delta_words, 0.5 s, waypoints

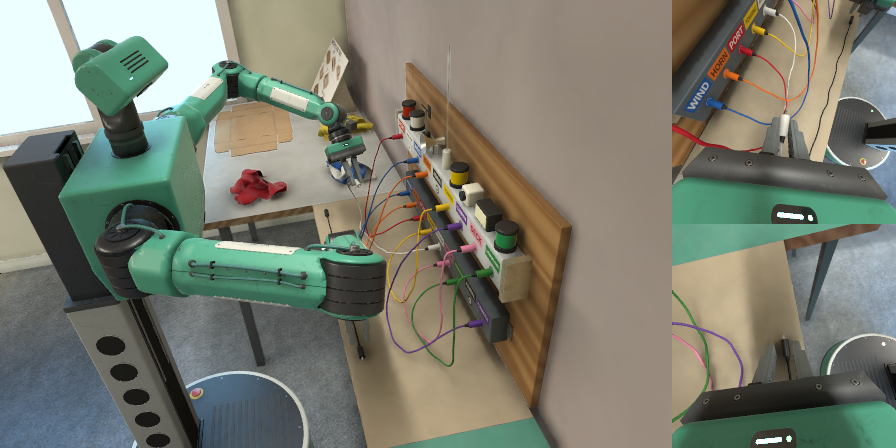R -36 867 814, 9 82 -57, -99 0 -15, 24. L -17 748 1323, 26 79 -56, -93 4 -37, 13. Base. Camera 913, -6 56 83, 99 10 0

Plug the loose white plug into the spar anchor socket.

R right 0 L right 52 up 57 near 20 tipnear 2 ccw 35 tipright 1 close 13 B500500500
